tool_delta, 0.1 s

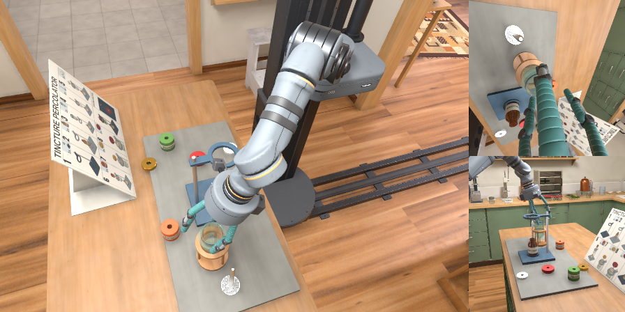R -31 711 328, -34 94 -1, -45 -17 -87, 83. Camera 1723, 4 78 62, 100 -6 0

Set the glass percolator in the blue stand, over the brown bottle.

R500500499500500500481
